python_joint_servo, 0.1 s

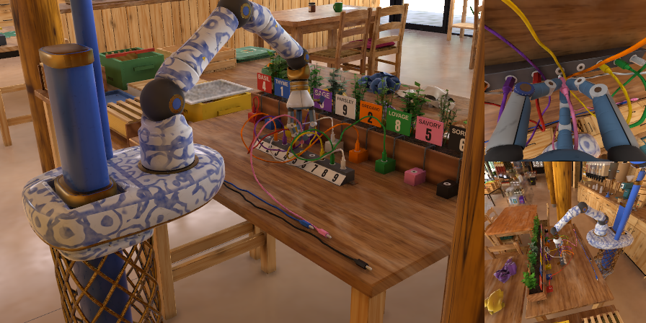R joints -15 50 -4 79 -11 62 140, 566 54 907, -15 -25 -96, -51 -81 29, 6, tips 0 -14 145, 8 4 145, -9 4 145. Torso joints 578. Base. Camera -515 -1207 1505, 52 77 -38, 82 -57 -4
arm.servo_j([-0.256, 0.879, -0.070, 1.382, -0.186, 1.089, 2.446])
arm.gripper.move(0.006)
arm.move_thumb(0.000, -0.014, 0.145)
arm.move_index(0.008, 0.004, 0.145)
arm.move_middle(-0.009, 0.004, 0.145)
torso.move(0.578)
base.move(0.000, 0.000, 0.000)

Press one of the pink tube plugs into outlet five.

arm.servo_j([-0.258, 0.892, -0.071, 1.382, -0.185, 1.076, 2.449])
arm.gripper.move(0.038)
arm.move_thumb(0.000, 0.016, 0.124)
arm.move_index(-0.029, -0.016, 0.107)
arm.move_middle(0.028, -0.016, 0.108)
